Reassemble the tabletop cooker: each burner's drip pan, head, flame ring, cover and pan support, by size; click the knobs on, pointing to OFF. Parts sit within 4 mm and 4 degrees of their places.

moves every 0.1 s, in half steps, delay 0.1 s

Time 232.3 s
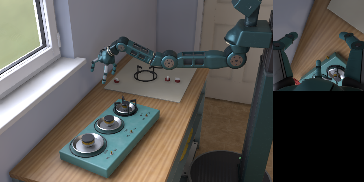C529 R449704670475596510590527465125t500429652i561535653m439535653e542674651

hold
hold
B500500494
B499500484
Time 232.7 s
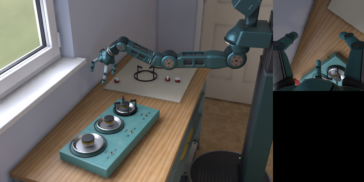C529 R449704670474596510590527465125t500429652i561535653m439535653e542674652

B497500472
R502500503 B496500461
R504498505 B496500451
B496500444
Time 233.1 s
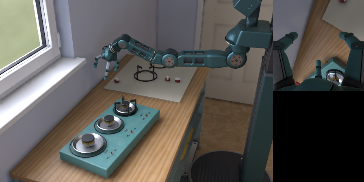C529 R455704689476596512586527457125t500429652i561535653m439535653e546675663

R500500503 B495500437
B494500431
B493500426
B493500423
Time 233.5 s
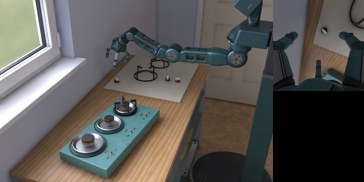C529 R471704726479596517575527440125t500429652i561535653m439535653e556674683

B494500423
R500500500 B494500424
B494500427
B494500432
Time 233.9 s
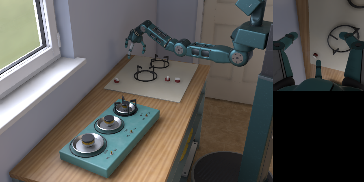C529 R499704764483596521559527424125t500429652i561535653m439535653e572674702

B494500437
B495500445
B496500453
R497500500 B497500463
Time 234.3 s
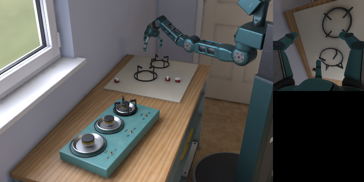C529 R527704788487596524544527415125t500429652i561535653m439535653e586674714

R496500498 B498500474
B499500485
R496500498
hold
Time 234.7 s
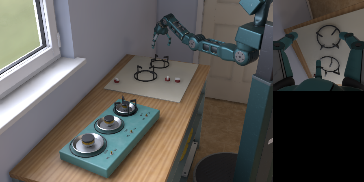C529 R538704796489596525538527412125t500429652i561535653m439535653e590674716

R499500498
hold
hold
hold
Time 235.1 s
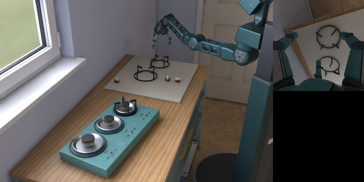C529 R538704795489596525538527412125t500429652i561535653m439535653e590674716

R503518493
R505540487
R506564478
R507578475
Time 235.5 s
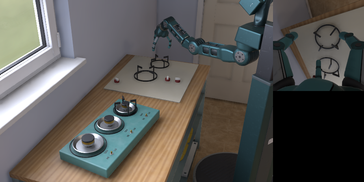C529 R539712792489596525538528412125t500429652i561535653m439535653e591685714

R502580489
R494572509
R494564516
R496554515
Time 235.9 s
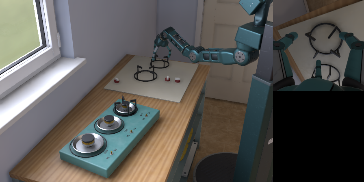C529 R538729792489596525538527412125t500429652i561535653m439535653e592693713

R495538511
R496524505
R497512502
hold
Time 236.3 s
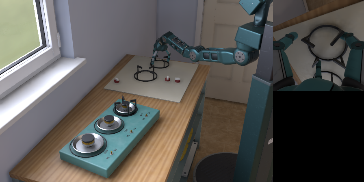C529 R537735794489596525538527412125t500429652i561535653m439535653e592692713

hold
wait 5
R501500502
hold
hold
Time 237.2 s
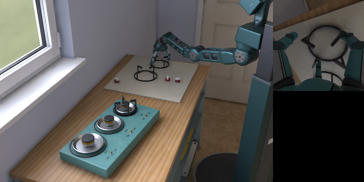C529 R537735794489596525538527412125t500429652i561535653m439535653e592691713

R501500502
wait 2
Rt500504500i498499500m502499500
Rt500510500i493496500m507496500
Rt500512500i490494500m510494500
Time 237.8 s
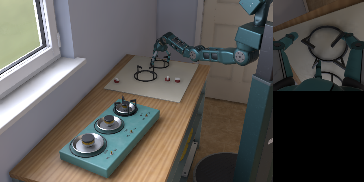C529 R538735795489596525538527412118t500434652i559534653m441534652e592691713

Rt500509500i490494500m510494500
Rt500505500i490494500m510494500
Rt500503500i491495500m509495500
Rt500504500i496498500m504497500
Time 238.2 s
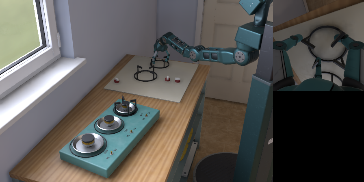C529 R538735795489596525538527412093t500443652i546527652m454527652e592691713

Rt500507500i496498500m504498500
Rt500499500i496498500m504498500
Rt500503500i489494499m511494499
Rt500509500i483490497m517490497
Rt500511500m515491497
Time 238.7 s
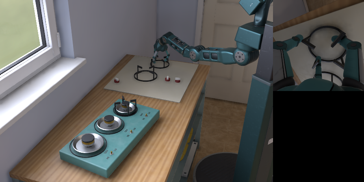C529 R538735794489596525538527412082t500444652i539523652m461523652e592691713

R500498500t500518498i484491496m516491496
Rt500515499i491495499m509495499
Rt500512499i496498500m504498500
Rt500510500i500500501m500500501
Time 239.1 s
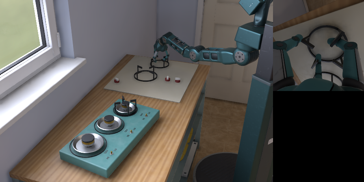C529 R538735794489596525538527412072t500443653i532519651m467519651e592692713

Rt500509500i501500501m499500501
Rt500507500i502501501m499500501
Ri502501500m499500500
Rt500506500i502501500m499501500
Rm498501500
Rt500505500i501501500
